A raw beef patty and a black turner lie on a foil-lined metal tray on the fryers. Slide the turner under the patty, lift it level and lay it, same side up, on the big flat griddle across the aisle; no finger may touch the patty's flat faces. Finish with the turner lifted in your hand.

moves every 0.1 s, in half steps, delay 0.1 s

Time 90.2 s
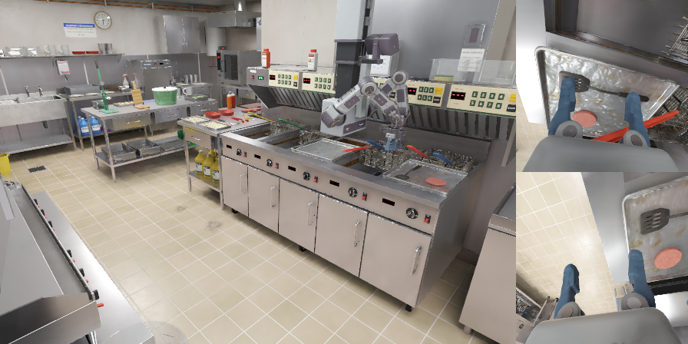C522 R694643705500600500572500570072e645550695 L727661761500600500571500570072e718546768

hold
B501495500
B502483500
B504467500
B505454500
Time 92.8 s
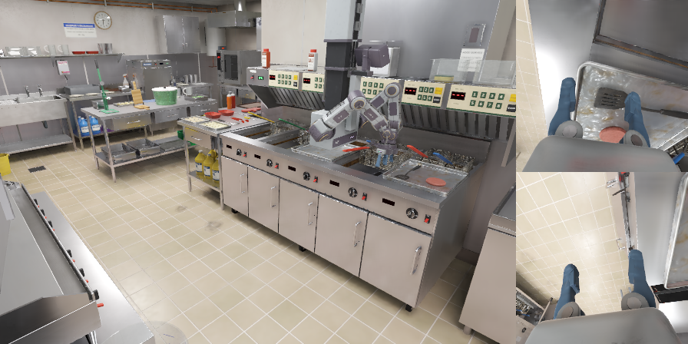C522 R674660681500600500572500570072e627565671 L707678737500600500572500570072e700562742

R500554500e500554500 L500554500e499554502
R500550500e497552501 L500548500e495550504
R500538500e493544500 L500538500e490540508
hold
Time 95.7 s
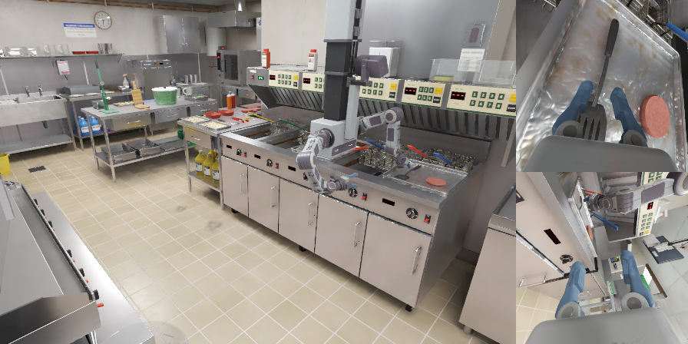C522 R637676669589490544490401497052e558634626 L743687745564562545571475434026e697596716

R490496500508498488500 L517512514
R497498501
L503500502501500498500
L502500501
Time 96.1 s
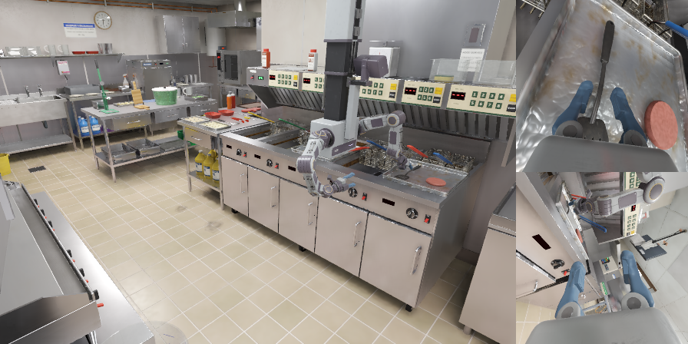C522 R634675669588479543481402491052e559638627 L747690748567560544568476430026e700600716

L500500500
hold
L507506505
L519518511
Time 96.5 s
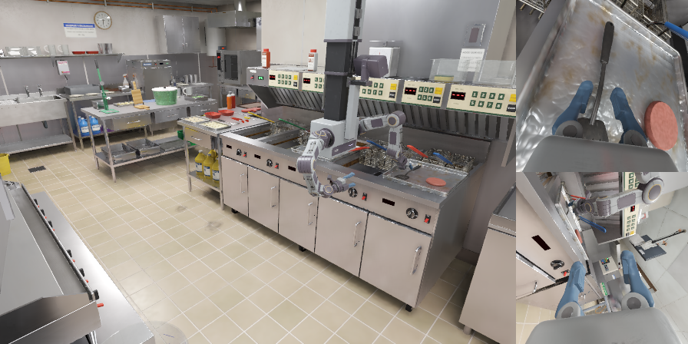C522 R634675669588479543481402490052e559638627 L747689748567559545568476430026e700600716

L529526518
L534530518
L531528519
L529526518
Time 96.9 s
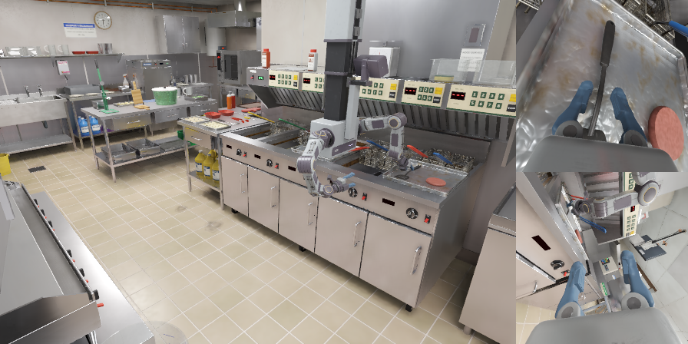C522 R634675669588479543481402490052e559638627 L751693751567559545568476430026e703604717

L521518515
L513510509
L505504503
hold
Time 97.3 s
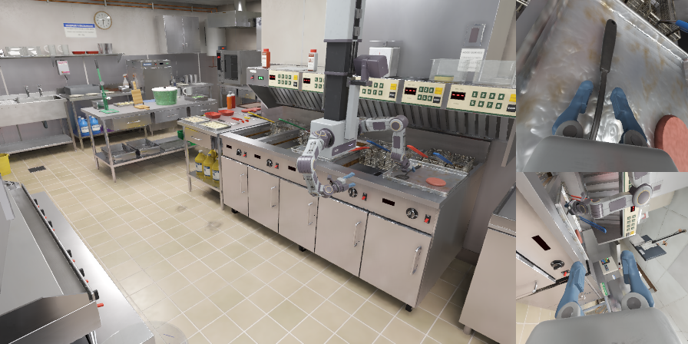C522 R634675669588479543481402490052e559638627 L755696753567559545568476430026e706607718

hold
L500500500500500500474
hold
hold
hold
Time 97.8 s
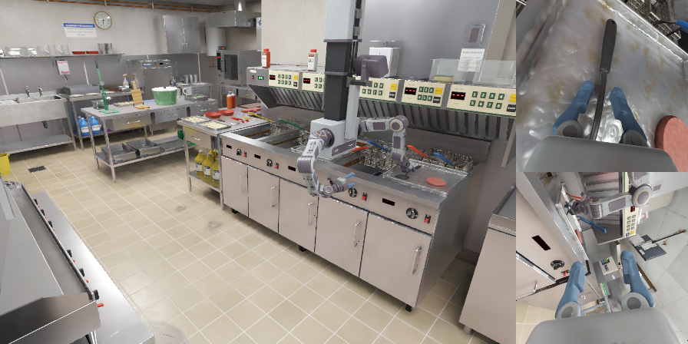C522 R634675669588479543481402490052e559638627 L755697753567559545568476430021e706607718

hold
hold
hold
hold
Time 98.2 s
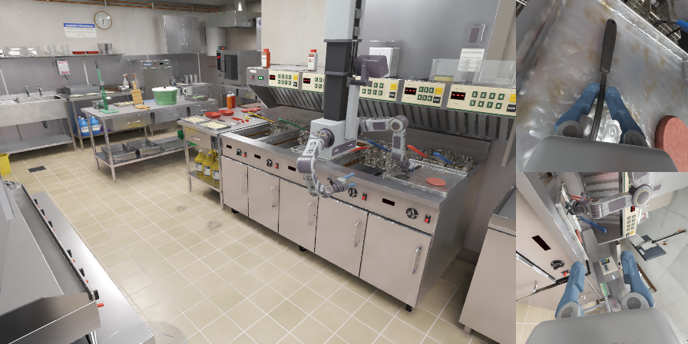C522 R634675669588479543481402490052e559638627 L755697753567559545568476430008e706607718

hold
hold
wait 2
L498498499
L490486490
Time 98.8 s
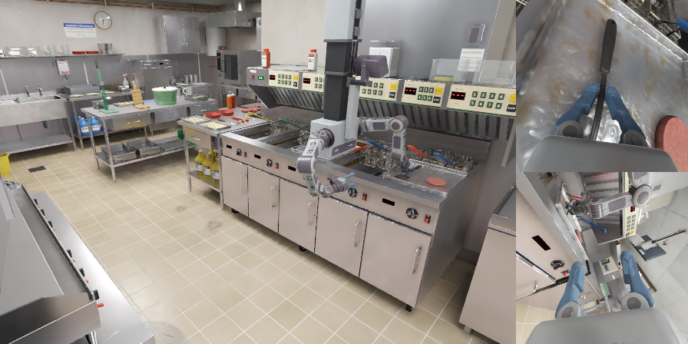C522 R634675669588479543481402490052e559638627 L755697753567559545568476430008e706607718

L478472480500498500500
L464462468500488500500
L453458463500476500500
L444458458500460500500
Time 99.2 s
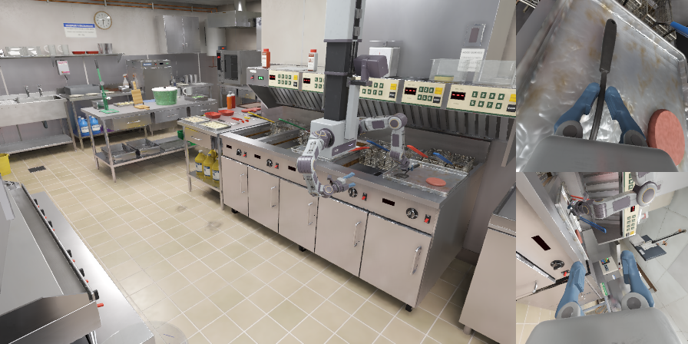C522 R634675669588478543481402490052e559638627 L751692750566559547570476433008e703604717

L434458454500446500500
L426458449500434500500
L422458448500430500500
L422462448500428500500
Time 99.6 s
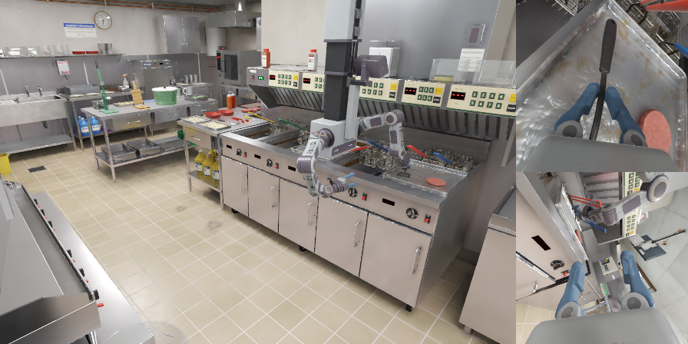C522 R634675669588478543481402490052e559638627 L740685742549560564587475456008e697598715

L422464451502426501500
L425468453501426503500
L430472457499426502500
L435476460499426502500
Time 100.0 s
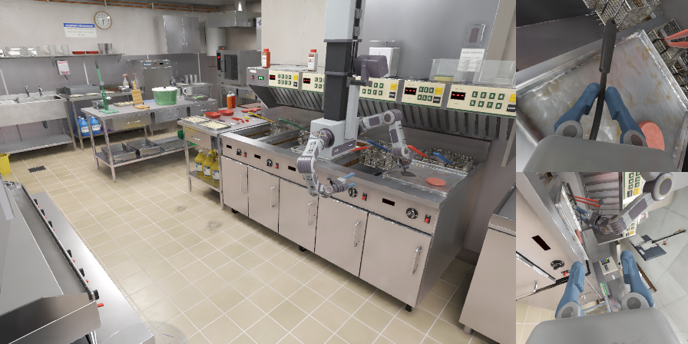C522 R634675669588478543481402490052e559638627 L728679734520560578597476494008e693596713

L437478464500426500500
L439480465502426501500
L441480466502426501500
L442480465501426503500
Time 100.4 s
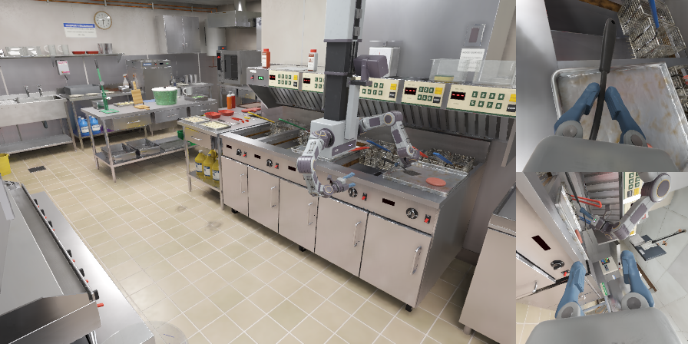C522 R634675669588479543481402490052e559638627 L718676728487560579591475534008e694598712

L443480463499426502500
L443480463499428502500
L444482461500428500500
L442482460502426501500e565490564
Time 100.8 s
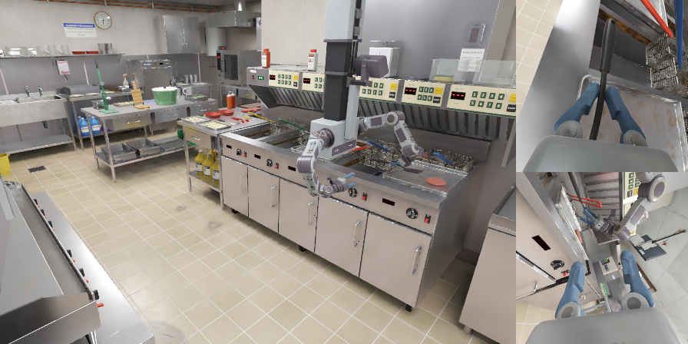C522 R634675669588479543481402490052e559638627 L708673722457560567570476567008e698599715

L440484456501426503500e580494587
L438484449499426502500e593506611
L437486444499426502500e598530626
L434488434499426502500e595554634
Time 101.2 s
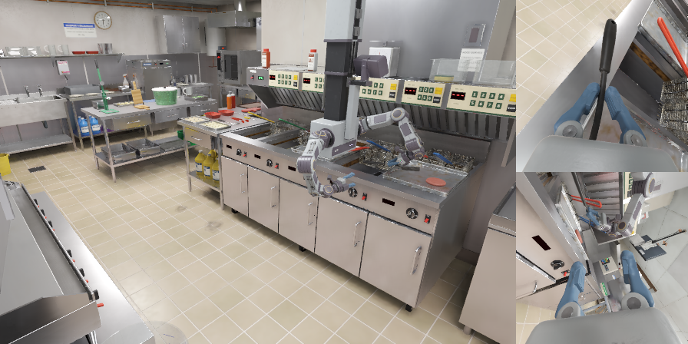C522 R634675669588479543481402490052e559638627 L698671715434560545538475589008e710598727

L431488428499426502500
L428490421498424499500
L429492417498424499500
L430494415497424501500
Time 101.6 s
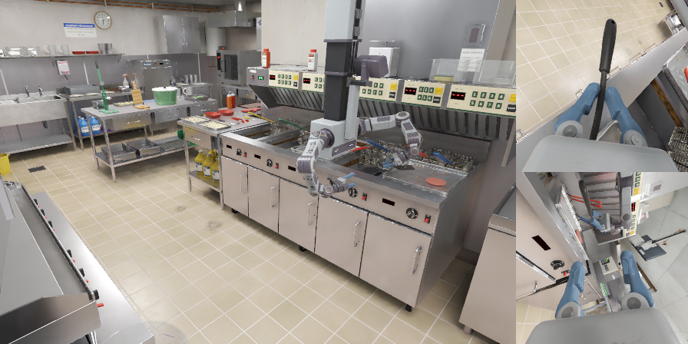C522 R634675669588479543481402490052e559638627 L686670703422560516501475597008e723608746

L435496418498428503500
L446494431498438503500
L459494447498452503500
L476496468498470503500
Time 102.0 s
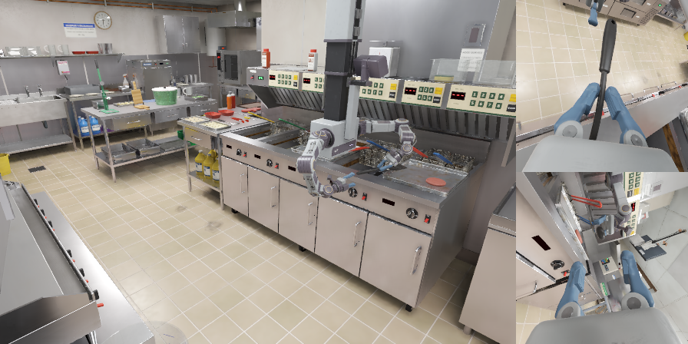C522 R634675669588479543481402490052e559638627 L676669691421560486465476591008e727620756

L489498485
hold
hold
hold
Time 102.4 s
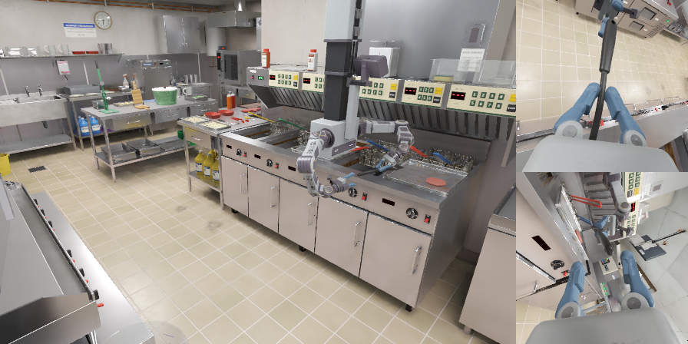C522 R634675669588479543481402490052e559638627 L673669688422559478457476587008e727623758

R519494511504500501488
R540488520508500503500
R557482530511500505500
R563480532509500504500
R563482532508500503500
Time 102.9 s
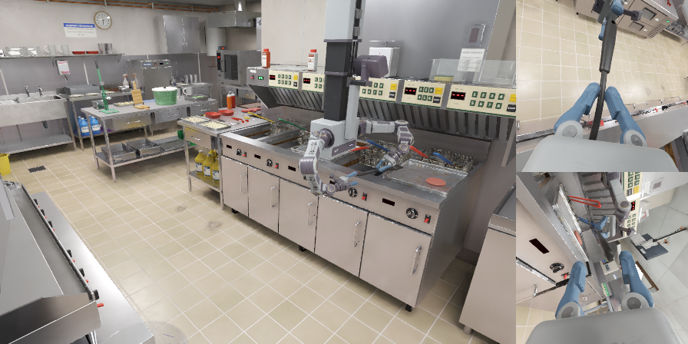C522 R639674671588478542482403487045e563639625 L673669688422559478457476587008e727623758

R562484531
R555486526
R546488522
R529492515
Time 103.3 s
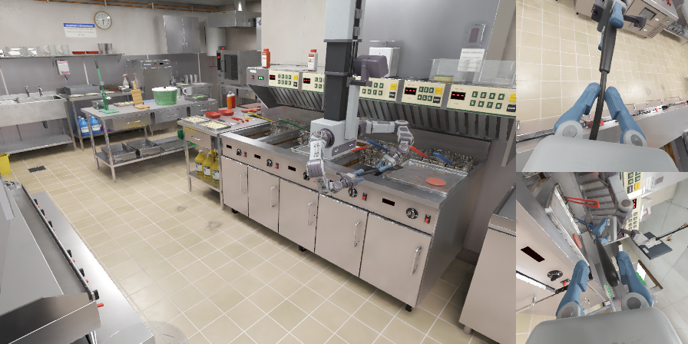C522 R649671676588477542483403484040e572643624 L673669688422559478457476587008e727623758

R516494509
R505498503
hold
hold
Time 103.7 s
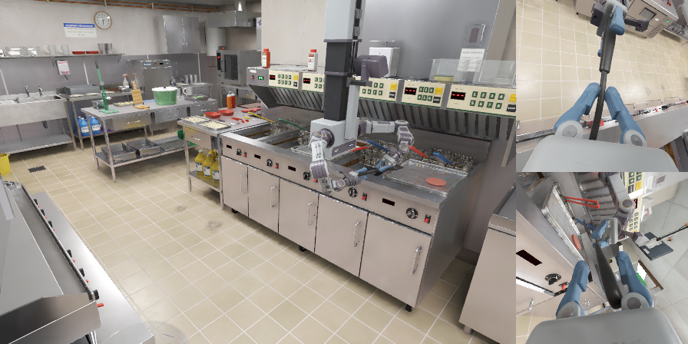C522 R653670678588478542483403484040e575643624 L673669688422559478457476587008e727623758

R500500500500500500460
hold
hold
hold
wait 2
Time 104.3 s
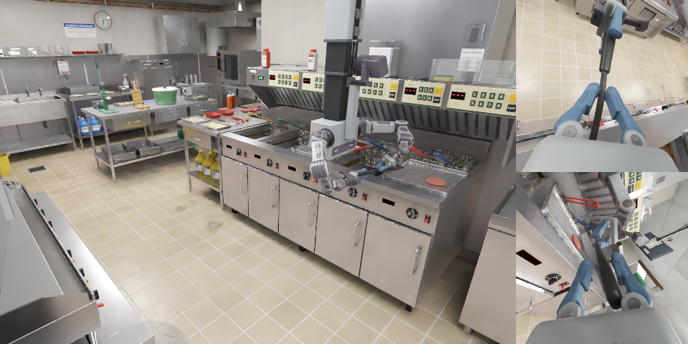C522 R653670678588478542483403484022e575643624 L673669688422559478457476587008e727623758

hold
hold
hold
hold
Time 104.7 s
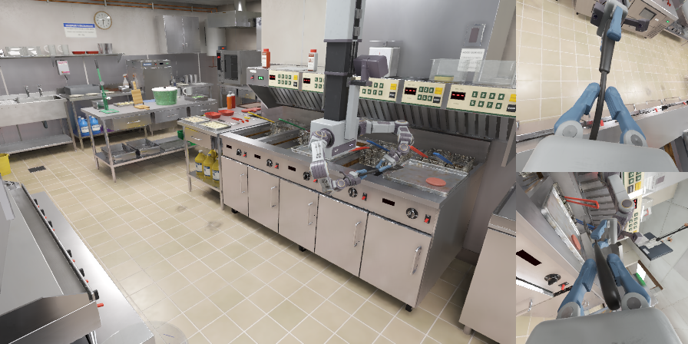C522 R653670678588477542483403484015e575644624 L673669688422559478457476587008e727623758

hold
hold
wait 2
B504502503
B514508513
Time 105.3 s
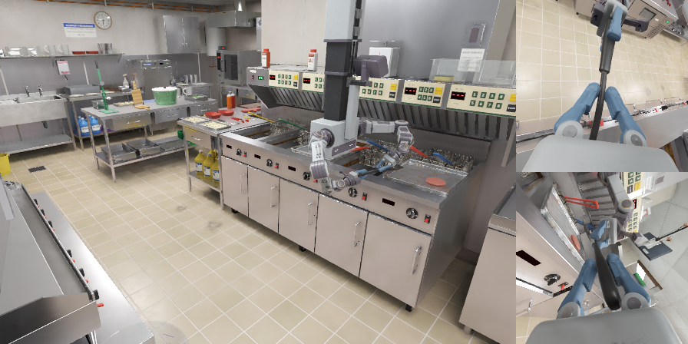C522 R653670678588477542482403483014e576644624 L673669688422559478457476587008e727623758

B528516525
B539522535
B543524538
B539522535
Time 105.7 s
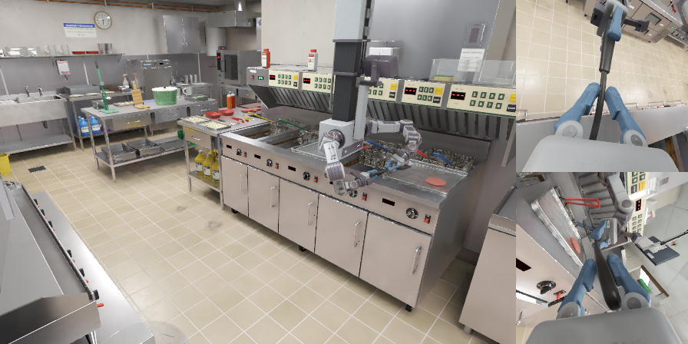C522 R671670678584477549484403482014e594644618 L691669689424559472450476583008e737623762

B528516526
B513508513
hold
hold
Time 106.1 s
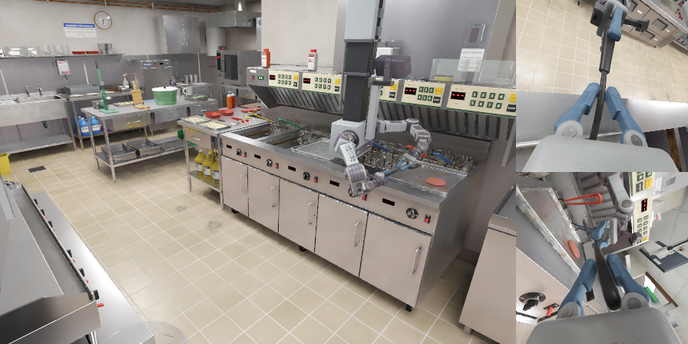C522 R687670678581477554485403481014e617644613 L706669691427559467445476580008e748623768

hold
hold
hold
hold
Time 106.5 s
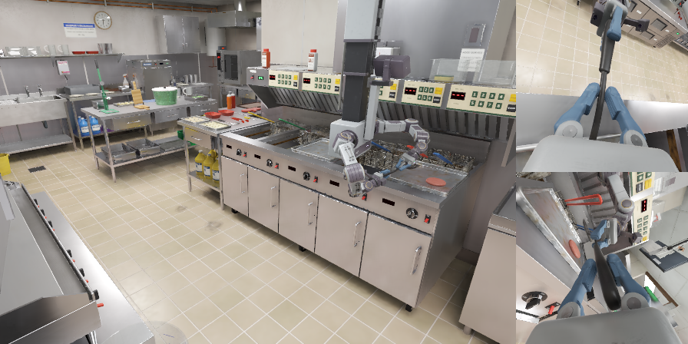C522 R685670678581477554485403481014e616644613 L704669691426559468445476580008e748623768

R500500500500500500500 L500500500500500500518
hold
hold
hold
